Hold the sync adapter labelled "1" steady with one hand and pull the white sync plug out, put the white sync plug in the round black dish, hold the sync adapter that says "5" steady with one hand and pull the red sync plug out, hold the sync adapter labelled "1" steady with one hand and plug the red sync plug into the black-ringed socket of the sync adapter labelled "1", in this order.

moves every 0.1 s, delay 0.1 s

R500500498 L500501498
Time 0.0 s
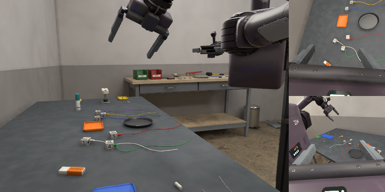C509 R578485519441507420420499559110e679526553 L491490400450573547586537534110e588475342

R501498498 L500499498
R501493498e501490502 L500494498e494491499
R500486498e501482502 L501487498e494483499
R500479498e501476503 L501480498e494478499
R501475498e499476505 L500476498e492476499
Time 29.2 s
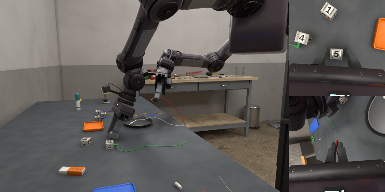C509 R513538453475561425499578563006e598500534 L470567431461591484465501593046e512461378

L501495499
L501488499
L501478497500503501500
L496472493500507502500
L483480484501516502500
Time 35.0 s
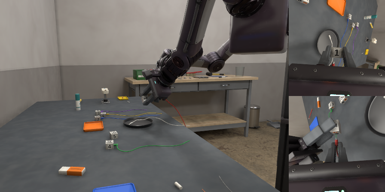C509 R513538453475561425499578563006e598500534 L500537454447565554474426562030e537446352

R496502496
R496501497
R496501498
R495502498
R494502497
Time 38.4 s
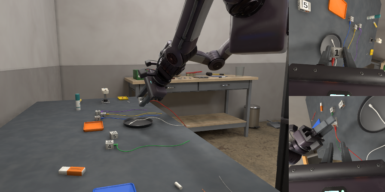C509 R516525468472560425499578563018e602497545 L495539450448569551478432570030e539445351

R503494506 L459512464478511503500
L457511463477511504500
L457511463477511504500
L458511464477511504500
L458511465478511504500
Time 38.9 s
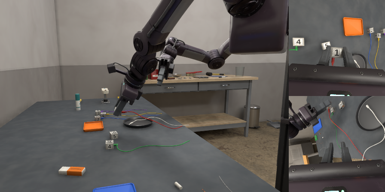C509 R517522472473560425499578563018e604496547 L473545431452582530499466594030e537445352

R501500499 L460514467480510504500
L465519472483508503500
L476524483489505502500
L487526493495502501500
L494520498
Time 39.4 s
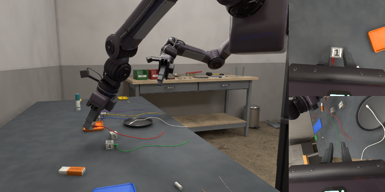C509 R517522473473560425499578563018e604496547 L452555416451587509517500599030e526451360

L498512499
L500506499
hold
hold
hold
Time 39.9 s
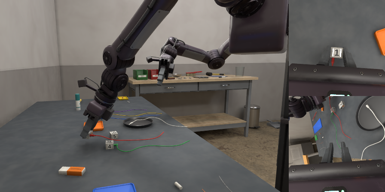C509 R517522473473560425499578563018e604496547 L451560416450586508517500599030e525453361

L499504499
L498508499501500500500
L498512499e489506512
L498513499e488507514
L497511500501500501500e490507512
L499510499
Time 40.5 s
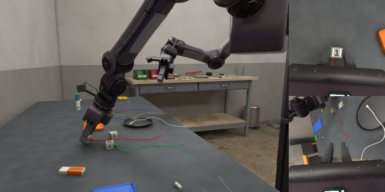C509 R517522473473560425499578563018e604496547 L449565416450586509517499599030e522455364

hold
hold
hold
L500501498500500500517
hold
hold
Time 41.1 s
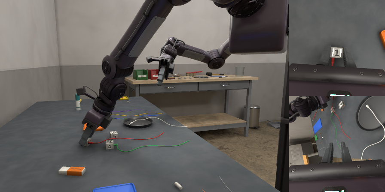C509 R517522473473560425499578563018e604496547 L449566416450586509517499599030e522455365

hold
hold
hold
L501500499
L502494498
L505486498
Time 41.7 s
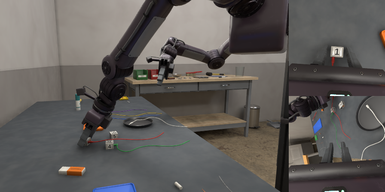C509 R517522473473560425499578563018e604496547 L449566416450586509517499599047e522454364

L510474497
L516464497
L525461496
L532463496
L531470496
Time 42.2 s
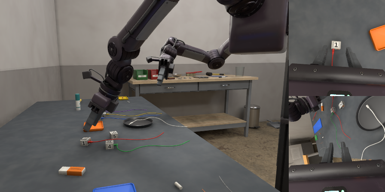C509 R517522472473560425499578563018e604496547 L457551416450586509517499599047e531449356

L526478496
L517486497
L509492498
L504497498
hold
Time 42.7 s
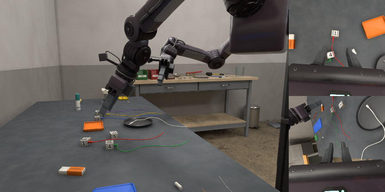C509 R517522473473560425499578563018e604496547 L469539415450586509517499599047e541444350

hold
hold
hold
hold
hold
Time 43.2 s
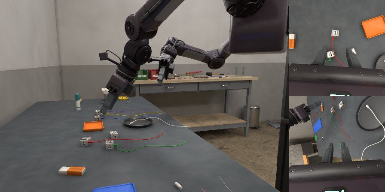C509 R517522473473560425499578563018e604496547 L469539415450586509517499599047e541444349

hold
hold
hold
hold
hold
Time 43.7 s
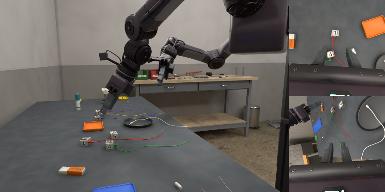C509 R517522473473560425499578563018e604496547 L469539415450586509517499599047e541444349

done
